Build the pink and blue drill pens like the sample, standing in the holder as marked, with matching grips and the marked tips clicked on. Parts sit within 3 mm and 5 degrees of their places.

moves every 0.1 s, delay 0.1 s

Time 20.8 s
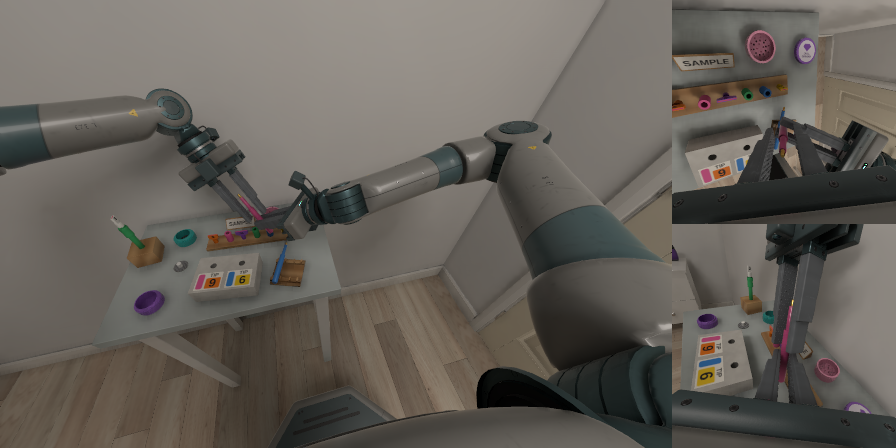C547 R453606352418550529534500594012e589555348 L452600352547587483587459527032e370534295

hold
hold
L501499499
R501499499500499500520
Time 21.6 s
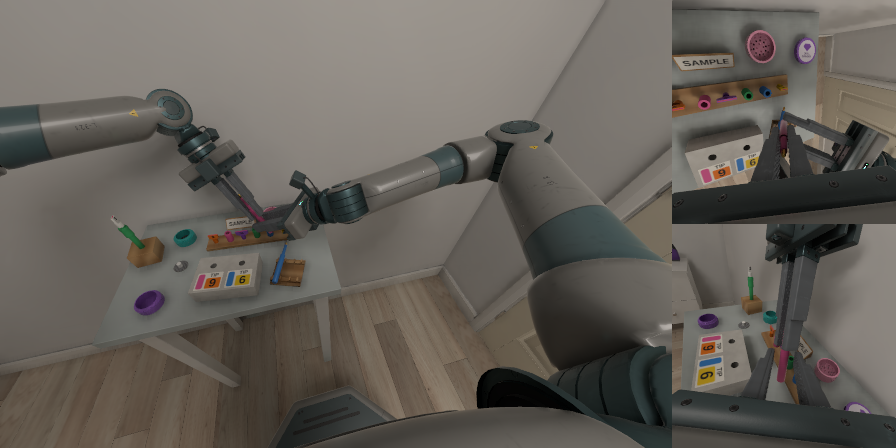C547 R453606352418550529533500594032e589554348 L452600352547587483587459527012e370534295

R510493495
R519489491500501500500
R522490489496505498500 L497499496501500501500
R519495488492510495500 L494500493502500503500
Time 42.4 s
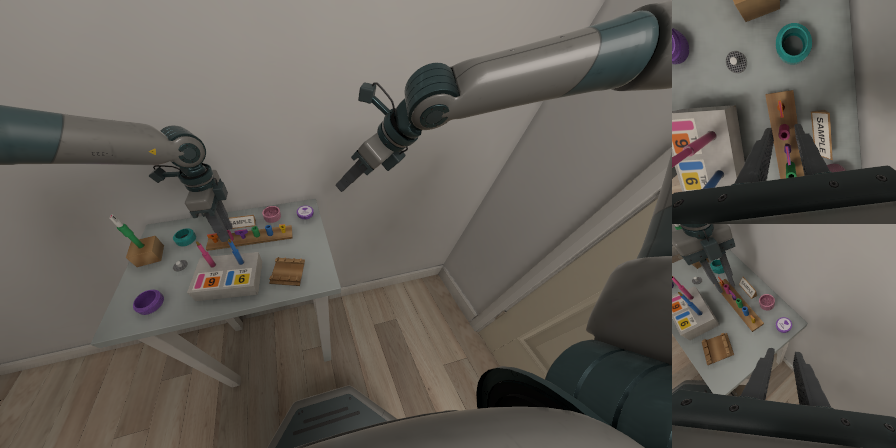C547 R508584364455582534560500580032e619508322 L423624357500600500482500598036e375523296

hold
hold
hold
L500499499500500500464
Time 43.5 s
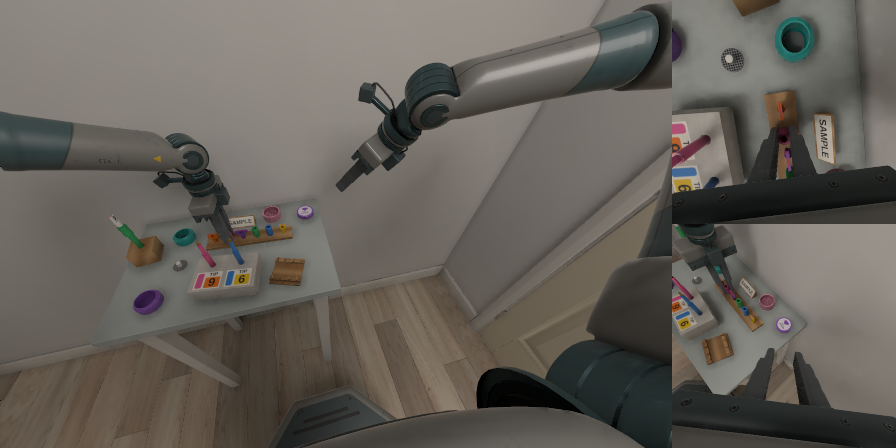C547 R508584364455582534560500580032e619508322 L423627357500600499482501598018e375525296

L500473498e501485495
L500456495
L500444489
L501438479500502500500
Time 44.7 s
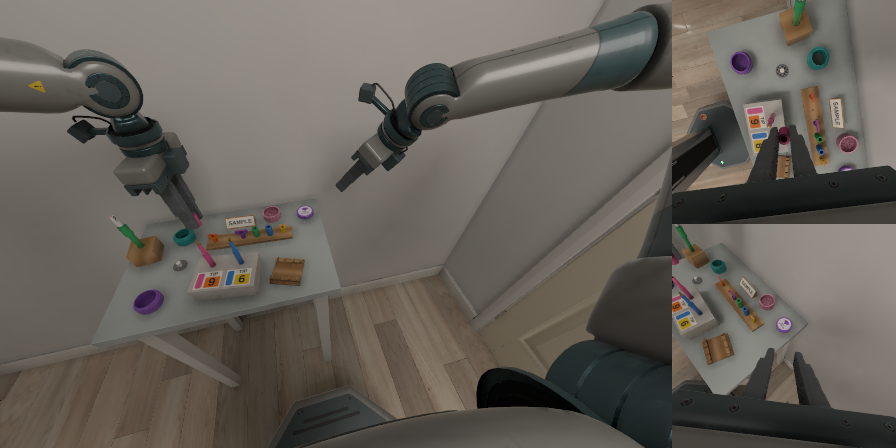C546 R508584365455582534560500580032e619508322 L424588333500600501488499599018e365502273

hold
L500499495
hold
hold
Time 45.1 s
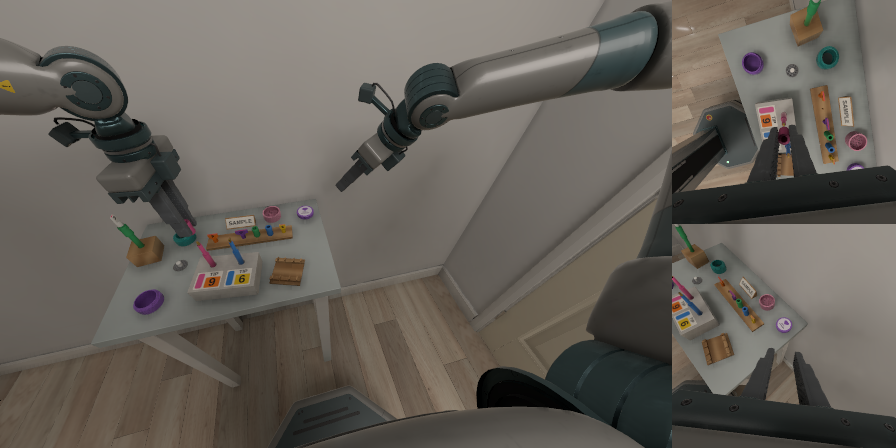C547 R508584365455582534560500580032e619508322 L424588329500600500489500599018e364501271

L500509499
L500519499
L500525499
L500525499
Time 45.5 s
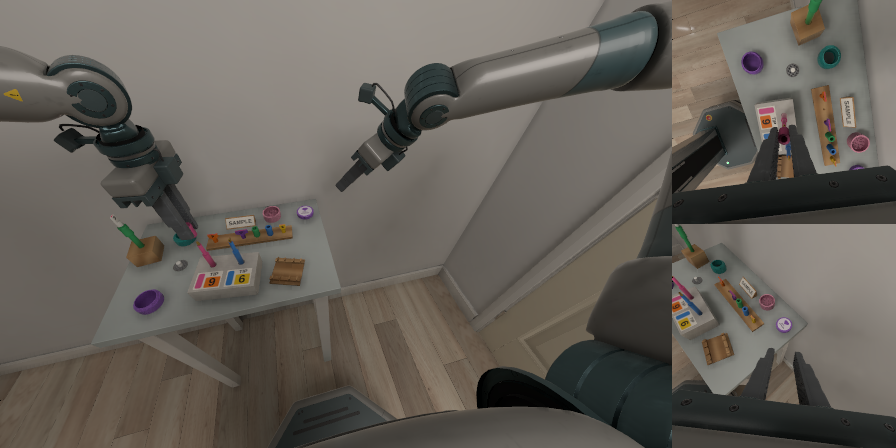C546 R508584365455582534560500580032e619508322 L424592329500600500489500599018e364503273

L500523498
L500522498
L500522498e500509508
L500522499
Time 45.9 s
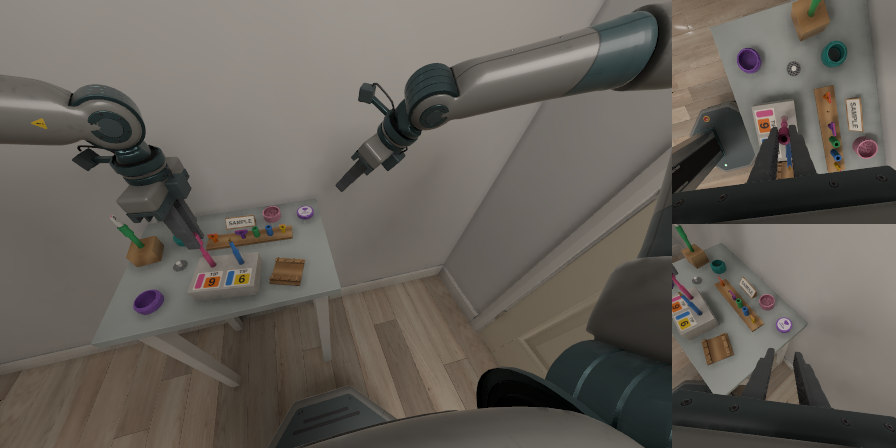C547 R508584364455582534560500580032e619508322 L424600329500600500489500599018e363507275

L500520499
L500518499
L500512499
hold
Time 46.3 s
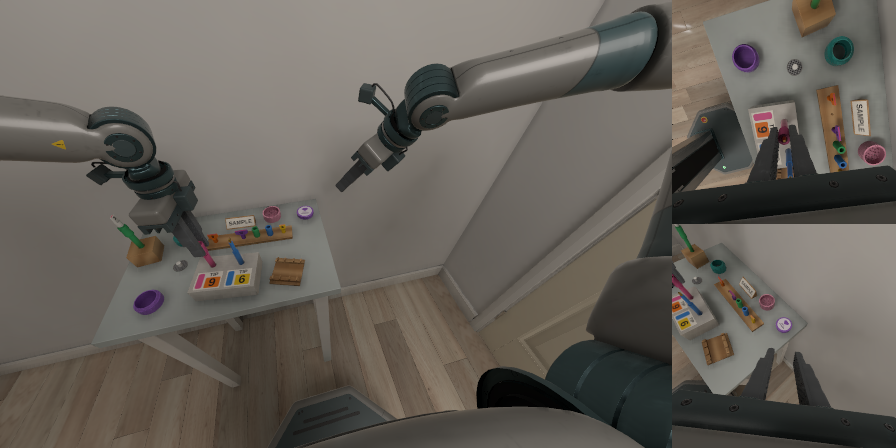C547 R508584364455582534560500580032e619508322 L424606329500600500489500599018e363509276

L500502499
hold
hold
hold
L500499499500500500518
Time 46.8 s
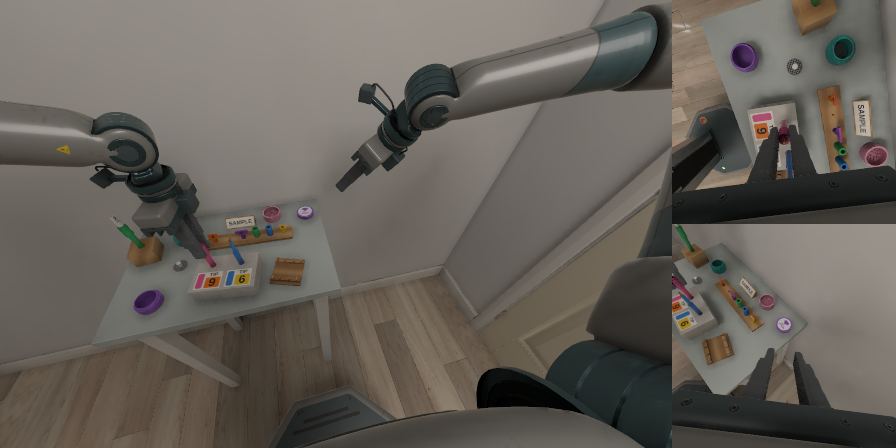C547 R508584364455582534560500580032e619508322 L424607329500600500489500599018e363510277

hold
hold
hold
L500493499
L500483499
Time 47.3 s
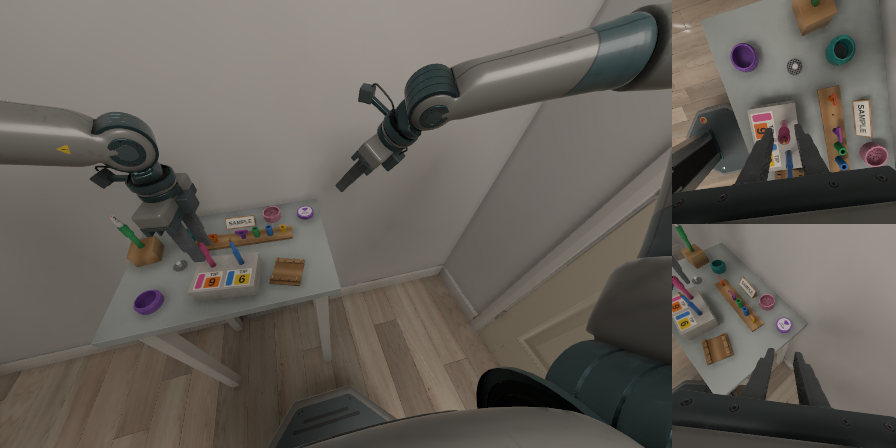C547 R508584364455582534560500580032e619508322 L424607329500600500489500599036e363510277

L504469501
L510458504e510479497
L523459510e521477508
L537470518500499500500e532479523
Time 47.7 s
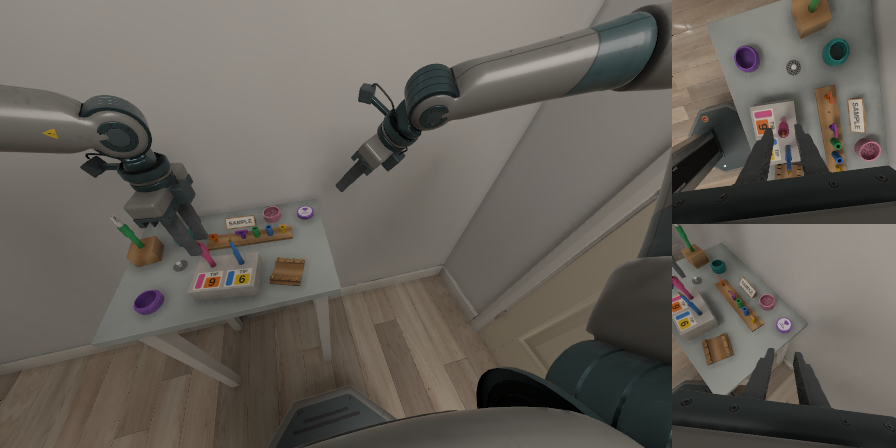C546 R508584364455583534560500580032e619508322 L426598329500600500489500599036e366504275

L548487525500498500500e541488537
L552502532500497500500e545496546
L547516537500497500500e544507548
L538527540500497500500e540516547
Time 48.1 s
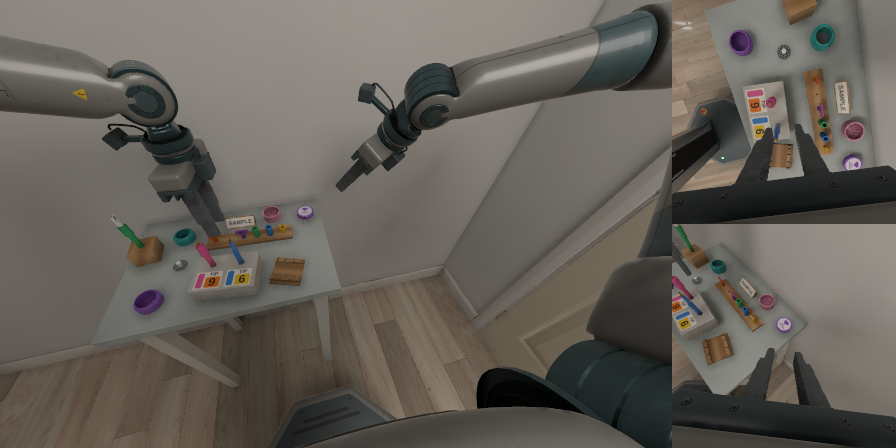C546 R508584365455583534560500580032e619508322 L438593336500600500487500599036e375501284

L527537542e534525543
L519543543501498500500e529531540
L513544542501498499500e525533535
L510541538501498499500
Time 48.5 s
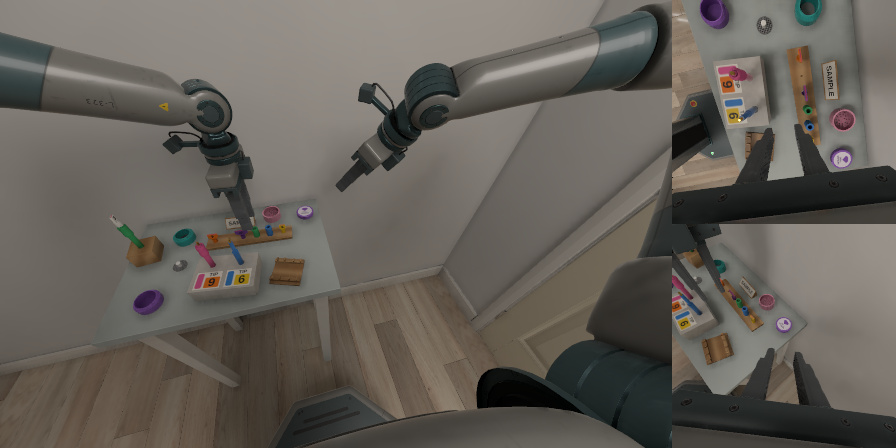C547 R508584364455582534560500580032e619508322 L449605351499600499484501599036e389509301

L507534531501498500500
L505526523
L503517515
hold
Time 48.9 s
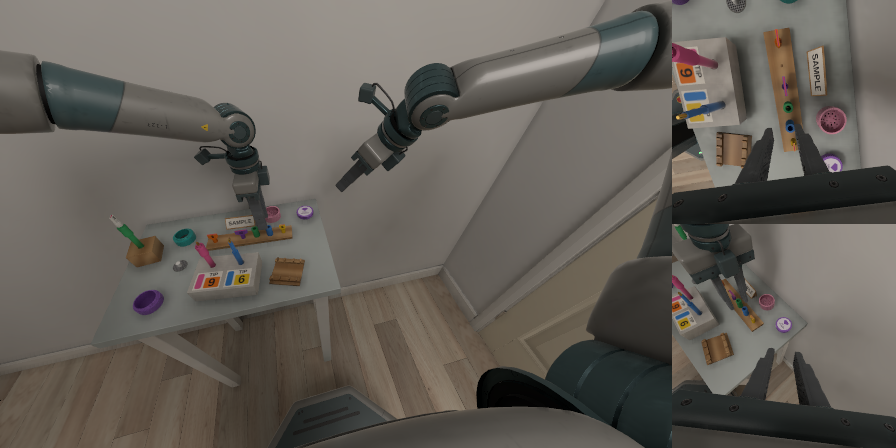C547 R508584364455582534560500580032e619508322 L452615360500600499482501598036e394516306

hold
L500500500
hold
hold
L499507499501499499500
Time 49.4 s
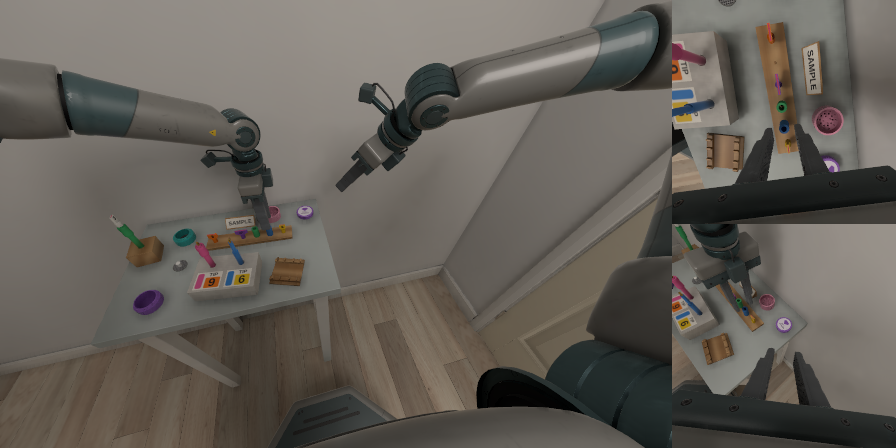C547 R508584364455582534560500580032e619508322 L452617362499600500482500598036e395517308

L499514499
L499521499
L499522499500500500500
L499520499
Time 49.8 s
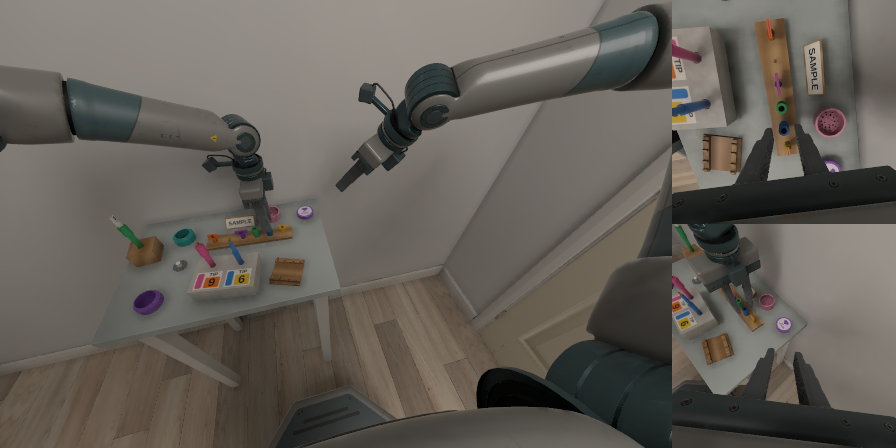C547 R508584364455582534560500580032e619508322 L452621363500600500481500598036e395520308

L500517499
L500511499
hold
hold
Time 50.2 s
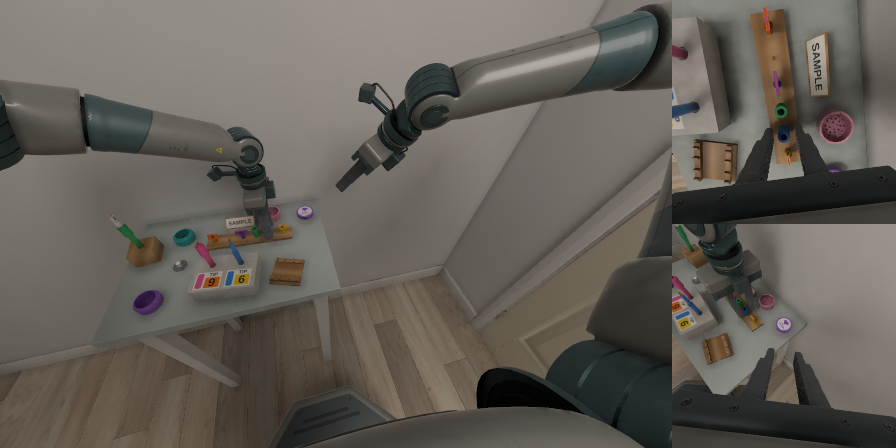C547 R508584364455582534560500580032e619508322 L452627363500600500482500598036e396523310

hold
L499500498500500500464
hold
hold
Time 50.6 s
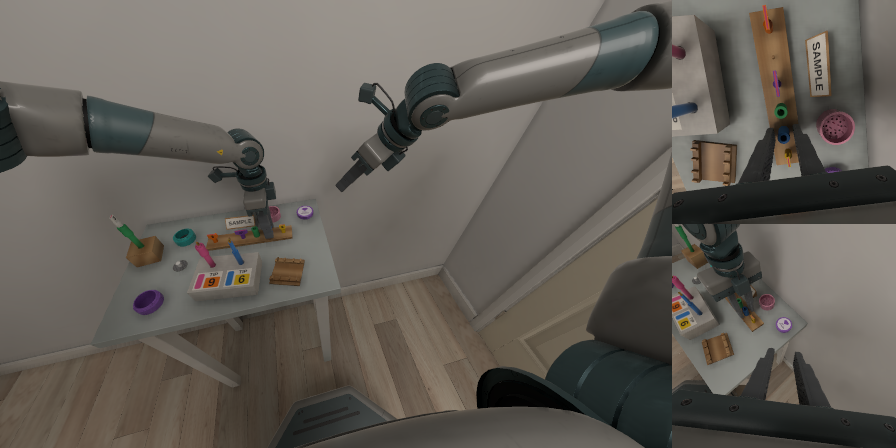C547 R508584364455582534560500580032e619508322 L452627363500600500482500598018e396523310

L499499499
L499493499
L500483499
L499468498
L499455495e497475489
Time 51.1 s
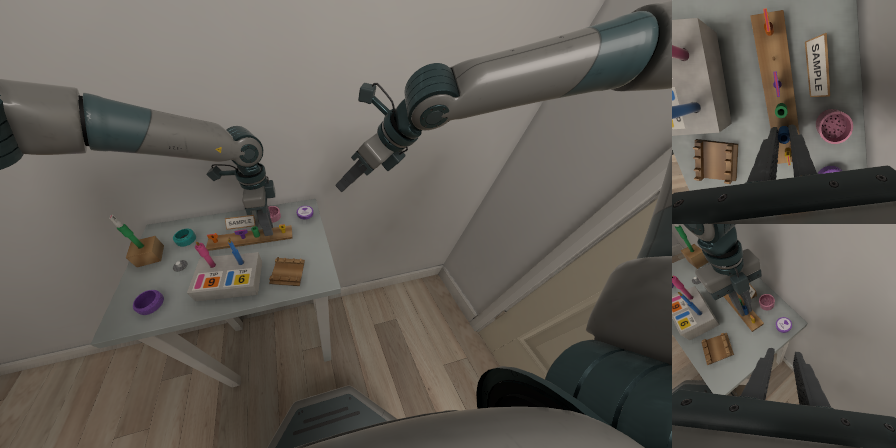C547 R508584364455582534560500580032e619508322 L452625362500600500482500598018e395523309

L496447488e493469484
L493444478500502500500e488466478
L490446468e481467473
L487449461500503500500e477469469
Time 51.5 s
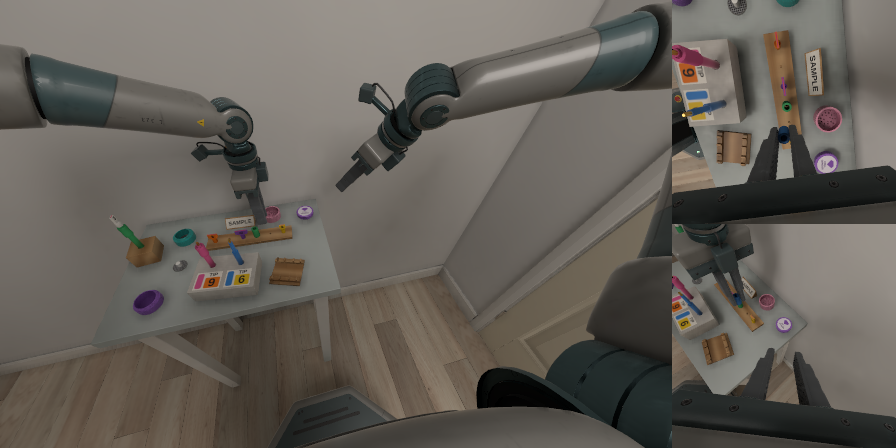C547 R508584364455582534560500580032e619508322 L450607357500600501483499599018e391510302

L486452456499503500500e475471466
L485455453499504500500e475473464
L485462452e475477464
L485471452499503500500e475483466
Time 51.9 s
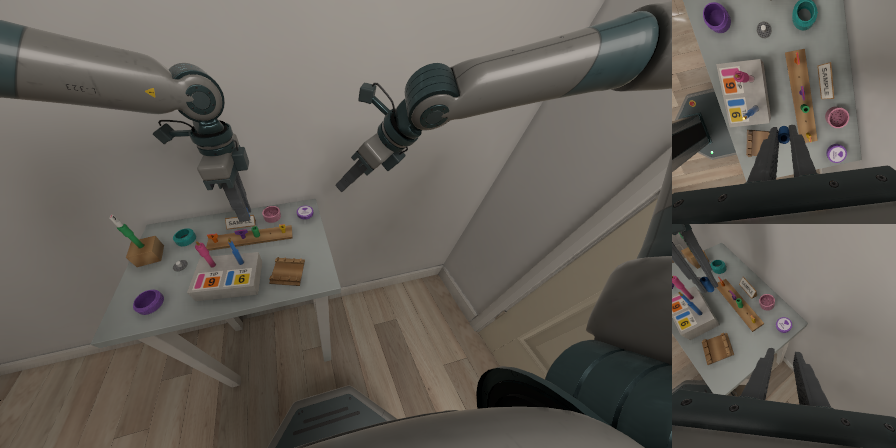C547 R508584364455582534560500580032e619508322 L446592344500600501486499599018e383501291

L486482457e477489471
L488490465499502500500
L492496476
L496498486
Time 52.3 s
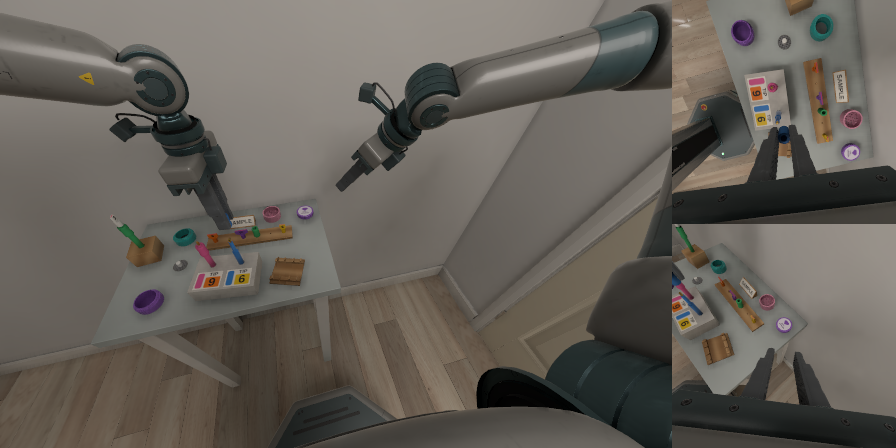C546 R508584365455582534560500580032e619508322 L442588332500600500489500599018e376498282

hold
hold
hold
hold
L500509499
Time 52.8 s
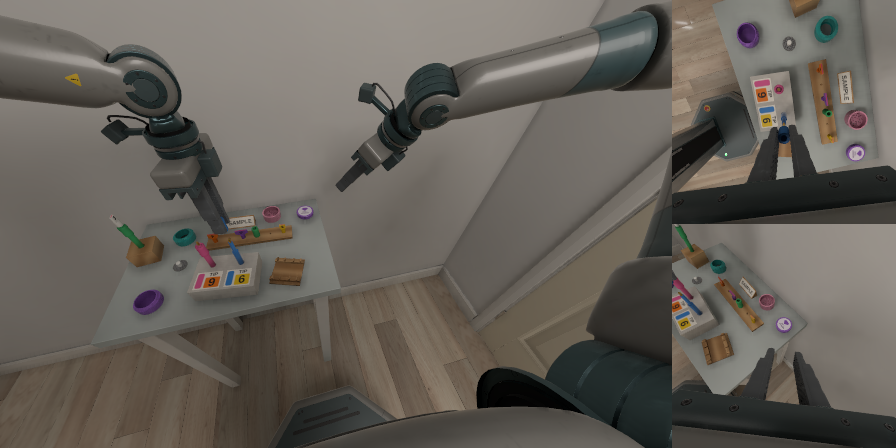C547 R508584364455582534560500580032e619508322 L442588331500600500489500599018e376497282

L500519499
L500525499500501500500
L499525499
L500523499
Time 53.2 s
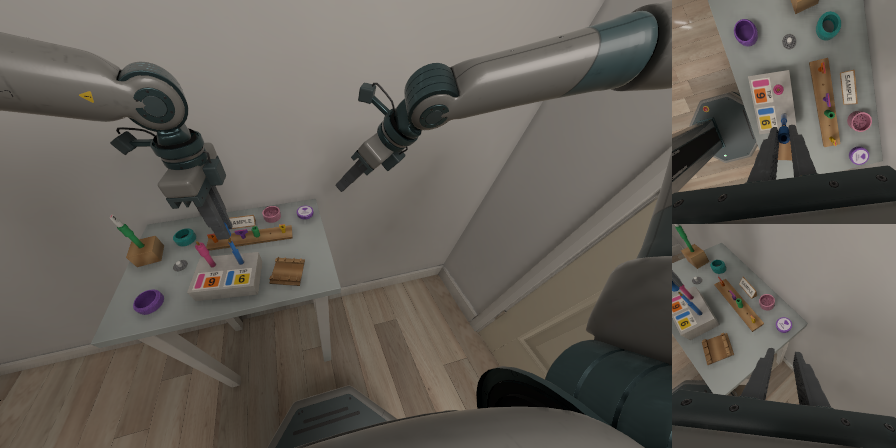C547 R508584364455582534560500580032e619508322 L442593331500600500489500599018e376500283

L499522498e500510508
L500522498e501509508
L500522499
L500521499
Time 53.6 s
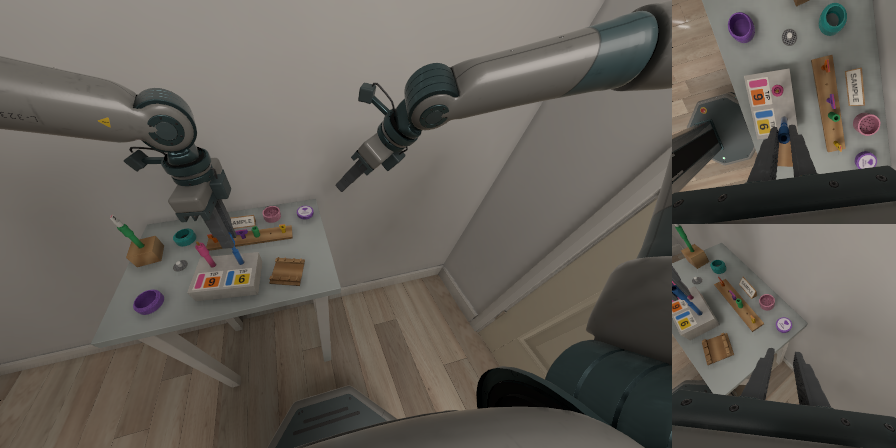C547 R508584364455582534560500580032e619508322 L442602331500600500490500599018e376504286

L500518499
L500512499
hold
L500502499
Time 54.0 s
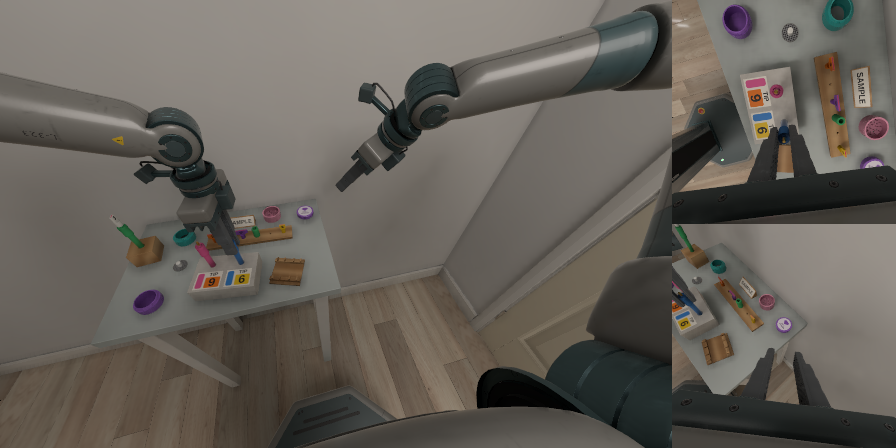C547 R508584364455582534560500580032e619508322 L442606331500600500490500599018e376506288

hold
hold
L500500499500500500518
hold
hold
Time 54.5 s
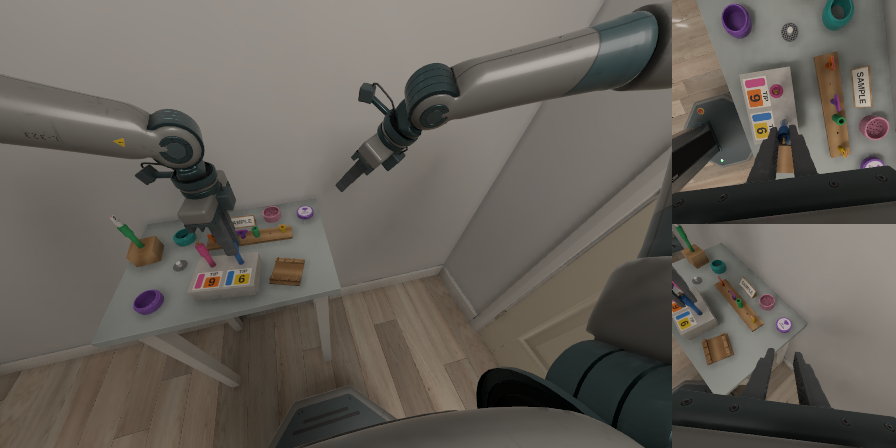C547 R508584364455582534560500580032e619508322 L442607331500600500490500599032e376506288

hold
L500492499
L500480499
L496465502501499500490
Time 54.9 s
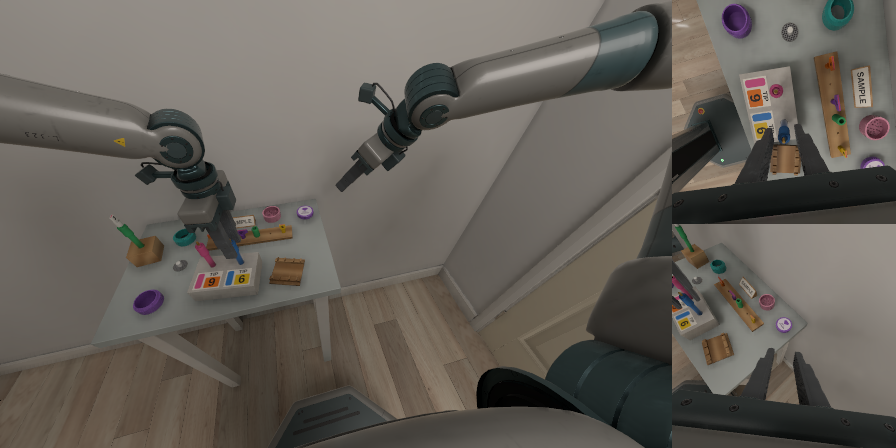C547 R508584364455582534560500580032e619508322 L442606331500600500490500599036e376506288

L490453507e496482483
L478454517e493487483
L465466528500498500500e491497488
L458490535500497500500e489511497
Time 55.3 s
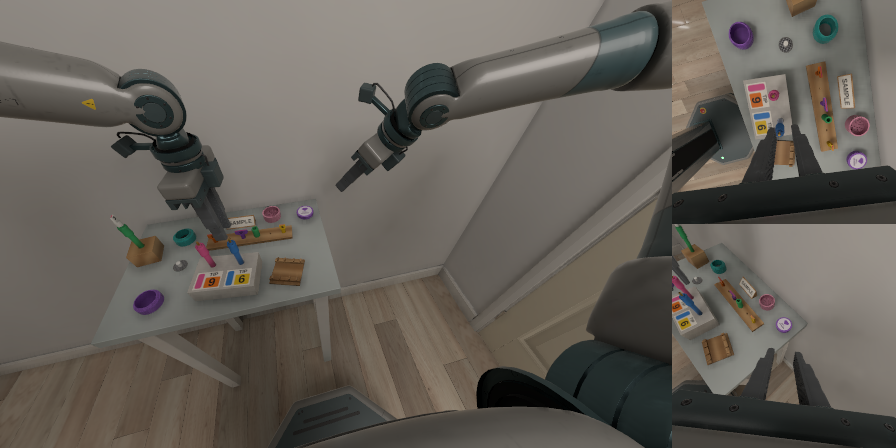C546 R508584364455582534560500580032e619508322 L438593334500600501489499599026e374501283

L456516537500497500500e489522505
L459537534500497500500e491530512
L462549531500497500500e492535515
L466552528500497500500e494535516
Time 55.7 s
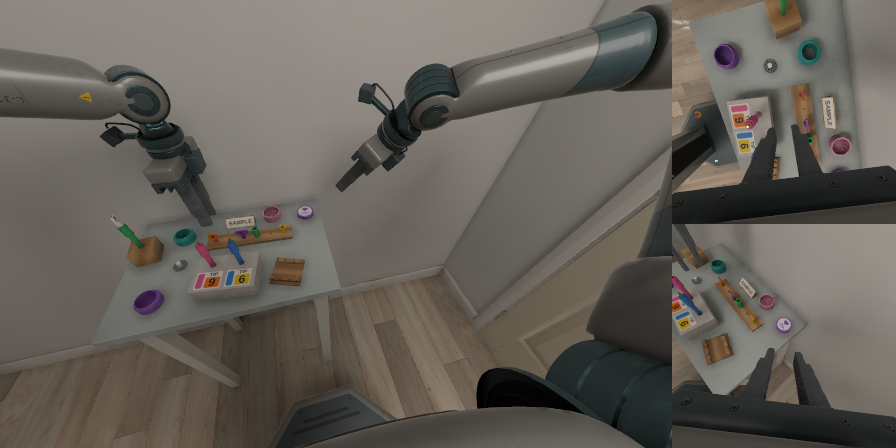C547 R508584365455582534560500580032e619508322 L425598346501600500486500599026e371506283

L469550525501497501500
L474543521
L480533516501498501500
L487521510
